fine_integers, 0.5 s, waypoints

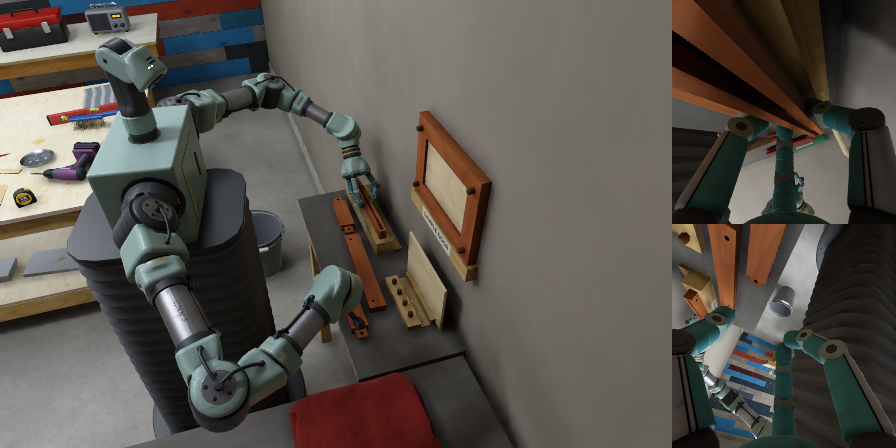R 382 -201 969, -7 64 -76, -99 -11 0, 37, tips 0 -62 147, 7 4 147, -8 4 147. L 532 243 872, 11 -62 -77, 98 18 0, 11, tips 0 30 146, 5 -2 147, -5 -2 147. Base. Camera 366 -965 1841, 5 76 -65, 99 -11 -5
38191,-20072,96918,-19235,17269,7099,3664,0,-6206,14672,726,399,14674,-774,380,14711,53201,24328,87229,16339,19624,-5895,1106,0,3031,14574,489,-151,14670,-486,-174,14662,0,0,0

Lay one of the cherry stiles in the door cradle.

38223,-20041,96918,-19237,17272,7101,3641,0,-6214,14677,731,363,14648,-729,356,14684,53208,24312,86991,16352,19643,-5883,3317,0,6168,14665,689,-351,14670,-687,-374,14662,7,-14,-2
